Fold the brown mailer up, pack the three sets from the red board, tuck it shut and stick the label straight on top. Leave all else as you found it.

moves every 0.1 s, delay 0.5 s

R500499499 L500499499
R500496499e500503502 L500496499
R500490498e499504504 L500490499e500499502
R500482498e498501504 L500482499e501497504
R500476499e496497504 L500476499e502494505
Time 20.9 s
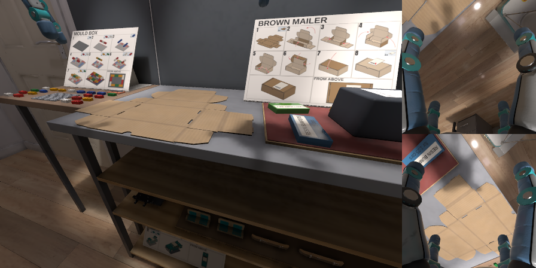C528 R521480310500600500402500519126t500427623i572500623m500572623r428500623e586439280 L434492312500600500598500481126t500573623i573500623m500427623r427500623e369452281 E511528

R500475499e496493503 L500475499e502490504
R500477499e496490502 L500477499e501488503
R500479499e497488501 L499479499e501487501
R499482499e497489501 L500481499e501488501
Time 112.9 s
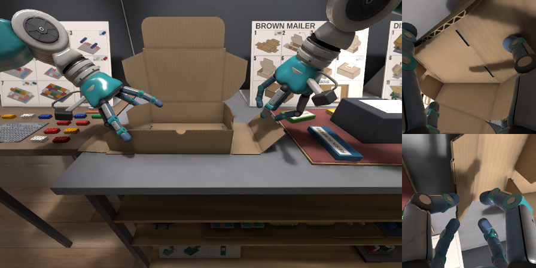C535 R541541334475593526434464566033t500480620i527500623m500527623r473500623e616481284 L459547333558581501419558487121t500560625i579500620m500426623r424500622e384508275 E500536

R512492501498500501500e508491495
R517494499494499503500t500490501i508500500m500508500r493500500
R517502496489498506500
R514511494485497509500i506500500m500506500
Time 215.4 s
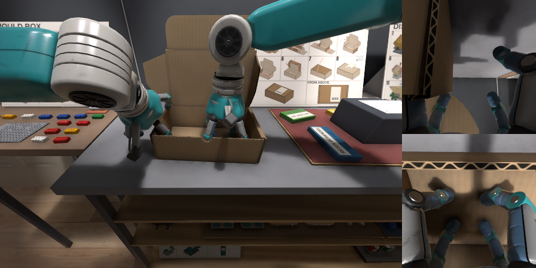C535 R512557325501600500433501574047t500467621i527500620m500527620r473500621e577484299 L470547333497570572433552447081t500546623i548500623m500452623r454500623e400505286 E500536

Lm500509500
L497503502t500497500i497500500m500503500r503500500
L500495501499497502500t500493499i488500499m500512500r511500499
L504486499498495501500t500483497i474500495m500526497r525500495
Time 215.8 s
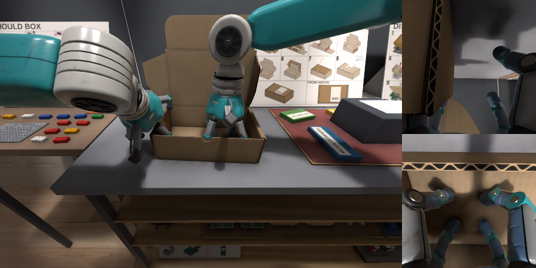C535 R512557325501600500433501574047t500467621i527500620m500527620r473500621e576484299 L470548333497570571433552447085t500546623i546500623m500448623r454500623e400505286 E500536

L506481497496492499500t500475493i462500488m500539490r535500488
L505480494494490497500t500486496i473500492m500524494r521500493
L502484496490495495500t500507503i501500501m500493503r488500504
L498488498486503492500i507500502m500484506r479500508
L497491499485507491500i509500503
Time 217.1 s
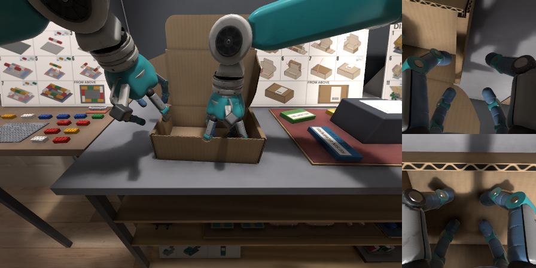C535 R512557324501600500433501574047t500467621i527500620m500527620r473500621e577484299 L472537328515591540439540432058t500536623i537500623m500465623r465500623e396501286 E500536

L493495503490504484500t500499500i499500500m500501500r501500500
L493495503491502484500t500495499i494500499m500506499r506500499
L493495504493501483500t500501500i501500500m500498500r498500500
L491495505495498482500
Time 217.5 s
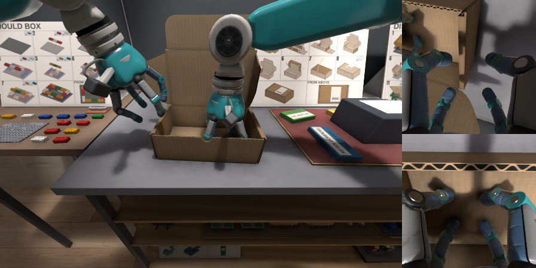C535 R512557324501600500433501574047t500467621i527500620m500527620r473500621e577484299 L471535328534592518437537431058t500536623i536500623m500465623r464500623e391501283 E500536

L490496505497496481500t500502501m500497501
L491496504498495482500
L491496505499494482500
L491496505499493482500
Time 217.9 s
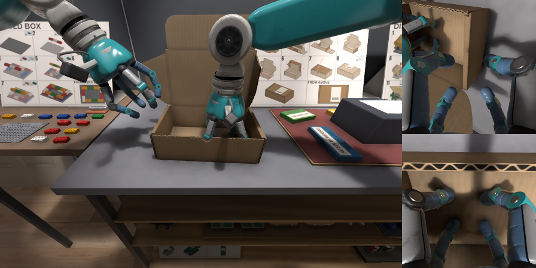C535 R512557324501600500433501574047t500467621i527500620m500527620r473500621e577484299 L469533328556583505444542429050t500532622i532500623m500469622r469500623e387504278 E500536

L491496505500492482500
L491496505500492482500
L491496506500492482500
L491496507499492483500
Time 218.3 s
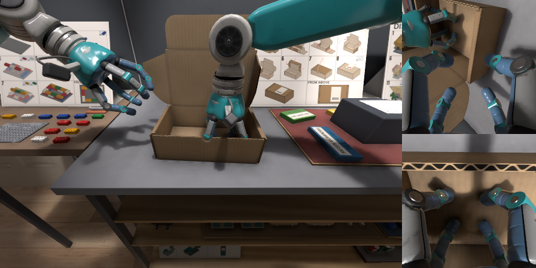C535 R512557324501600500433501574047t500467621i527500620m500527620r473500621e577484299 L465530330576565507462553424056t500534623i534500623m500465623r466500623e382511270 E500536

L491497509499492483500t500503500i503500501m500497500r497500501
L490497514498492483500
L489497522497491484500i503500500r498500500
L490499536495491489500m500499500
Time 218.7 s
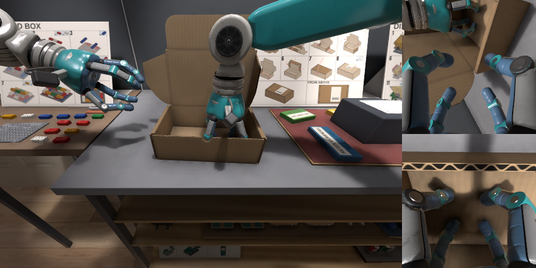C535 R512557325501600500433501574047t500467621i527500620m500527620r473500621e577484299 L462528332589542517487560421055t500534623i534500623m500466623r466500623e381519260 E500536

L492501548493492494500
L497500556495495498500
L502500553
L504500533499499500500
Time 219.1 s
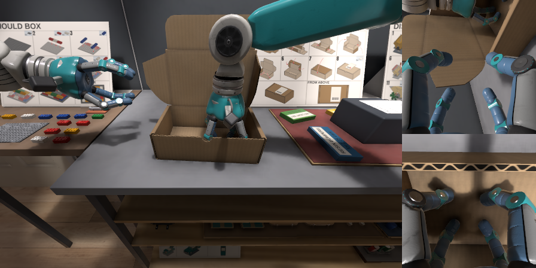C535 R512557325501600500433501574047t500467621i527500620m500527620r473500621e577484299 L457526338594520528512558419060t500537623i536500623m500463623r463500623e385526255 E500536

L501500512
R501516499 L499501502
hold
L502500501t500504500i504500500m500496500r496500500
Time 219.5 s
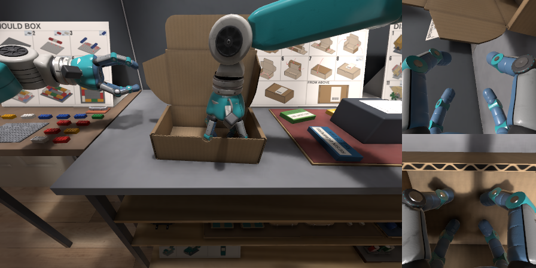C535 R512557324501600500433501574047t500467621i527500620m500527620r473500621e577484299 L456526359593517533520551417061t500537623i537500623m500463623r463500623e395522270 E500536

L509499500500502500500t500506500i506500500m500494500r494500500e500498503
R501517499 L518499499500504500500
L522499498500505500500i503500500
L521498495499505500500t500503500i504500500m500496500r496500500
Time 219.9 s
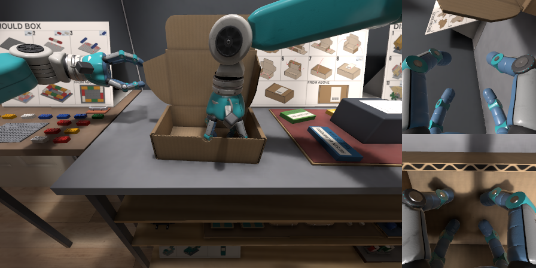C535 R512557325501600500433501574047t500467621i527500620m500527620r473500621e577484299 L456526362593517534521551417061t500537623i537500623m500463623r463500623e396521273 E500536

L514499489499506500500t500503500
L507499484500507500500r497500500
L504499482501507501500
L506499481502507501500t500502500
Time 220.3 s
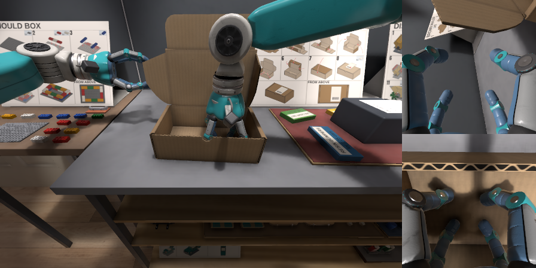C535 R512557325501600500433501574047t500467621i527500620m500527620r473500621e577484299 L463525361594517529517551416072t500543623i542500623m500458623r458500623e398520274 E500536

L509498482503508500500
L511499484503507500500t500503500
L508500491502504500500
L504500497500502500500t500504500
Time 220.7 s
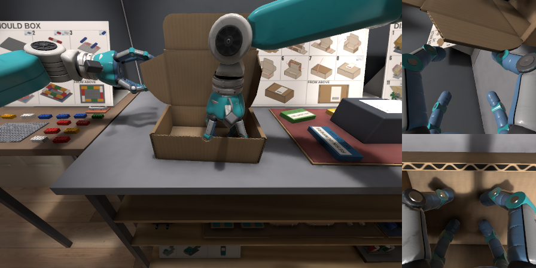C535 R512557324501600500433501574047t500467621i527500620m500527620r473500621e577484299 L467525354596518521509552415076t500544623i545500623m500455623r455500623e398521273 E500536

Lt500505500
hold
Lt500505500
L501500500501500499500t500505500
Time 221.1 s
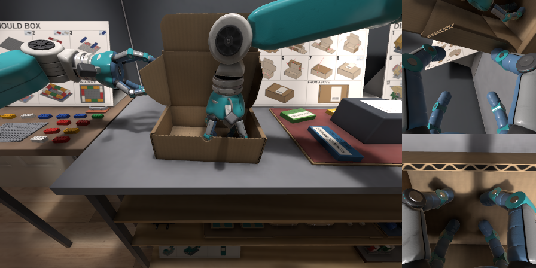C535 R512557324501600500433501574047t500467621i527500620m500527620r473500621e577484299 L470524348598518513501555417075t500543623i545500623m500455623r455500623e397522272 E500536

L501498498507501497500t500506500
L502497494513503496500
L504496492517504495500
L507497492516504495500
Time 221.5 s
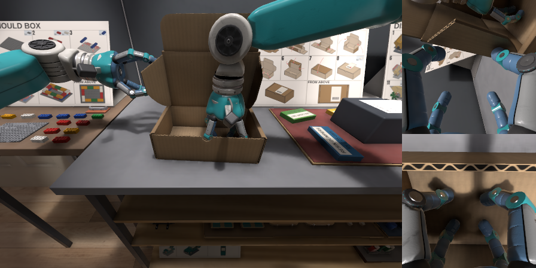C535 R512557324501600500433501574047t500467621i527500620m500527620r473500621e577484299 L470524347598518512500555417076t500544623i545500623m500455623r455500623e398522272 E500536

L512498493512504496500
L518499494506504498500
L522502498500502501500t500499500i503500501
L521503503497500503500t500497500i505500501
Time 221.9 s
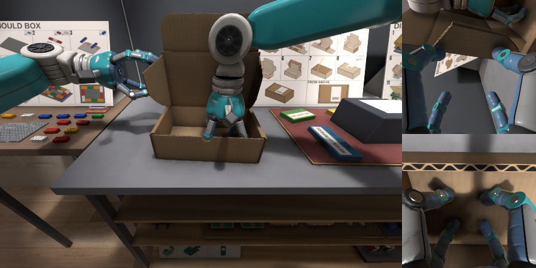C535 R512557324501600500433501574047t500467621i527500620m500527620r473500621e577484299 L471523345599512512501566425077t500546623i545500623m500455623r455500623e398524270 E500536

L514503504497500502500t500496500i504500501
Li502500500
hold
hold
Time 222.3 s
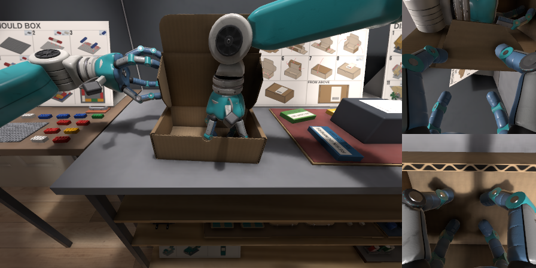C535 R512557325501600500433501574047t500467621i527500620m500527620r473500621e577484299 L477522342600506507500576435081t500549623i543500623m500455623r455500623e403527270 E500536

hold
L504502504497499504500t500492500i492500500m500505500r505500500
L507504506495499506500t500488500i488500500m500509500r509500500
L509503507496499506500t500488500i499500500m500512500r512500500e499491508
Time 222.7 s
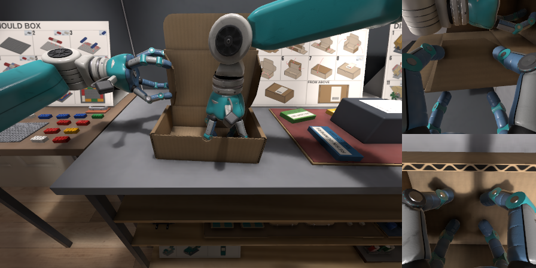C535 R512557325501600500433501574047t500467621i527500620m500527620r473500621e577484299 L481523342599508507498574433078t500546623i547500623m500455623r455500623e405527271 E500536

L509503506497499505500t500488500i501500500m500512500r512500500
L508501505t500488500m500512500r512500500
L508501503t500488500i503500500m500513500r512500500
L508500503t500502500m500513500r512500500
L508500503t500499499i498500500m500504499r505500500
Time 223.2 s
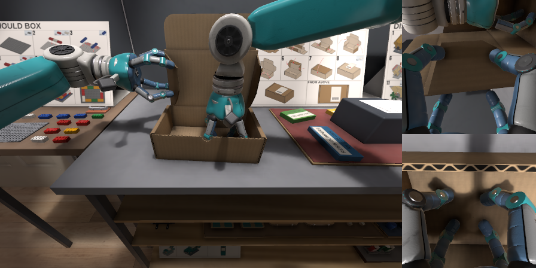C535 R512557325501600500433501574047t500467621i527500620m500527620r473500621e577484299 L482524343599514507495571430063t500537623i543500623m500460623r460500623e404525273 E500536

L505500503t500493497i489500499m500505497r505500497
Lm500502497
Li491500499m500505498r504500498
Lt500494498i493500499m500507497r504500498
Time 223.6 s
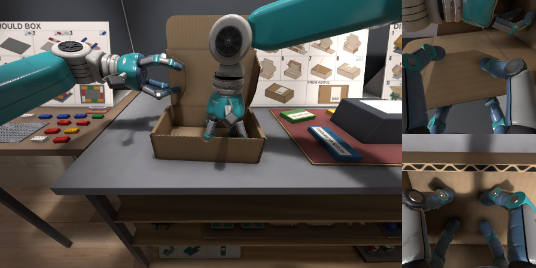C535 R512557325501600500433501574047t500467621i527500620m500527620r473500621e577484299 L486525344598517507493570429037t500524624i546500623m500474624r474500623e406524275 E500536

Lt500494498i494500499m500509497r506500498
Lt500493498i494500499m500509497r507500498
Lt500492498i494500499m500508497r507499498
Lt500492497i493500498m500508497r508499497
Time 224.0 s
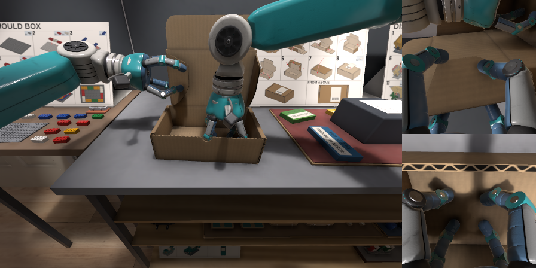C535 R512557325501600500433501574047t500467621i527500620m500527620r473500621e577484299 L487524345598517507493570429030t500522622i539500623m500479622r480500621e407524275 E500536

Lt500491497i492500498m500509497r509499497
Lt500491497i492500498m500509497r509499496
Lt500491497i493500499m500509497r509499496
Lt500490496i493500498m500510495r511499495
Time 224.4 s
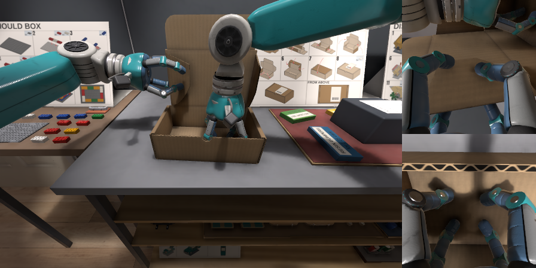C535 R512557325501600500433501574047t500467621i527500620m500527620r473500621e577484299 L487524345598517507493570429020t500518621i530500621m500485620r485500620e407524275 E500536

Lt500492497i496500499m500509496r509499496
Lt500497499i501500500m500503499r503500499
Lt500501500i505500501m500499500r499500500
Lt500502499i506500501m500497499r497500499
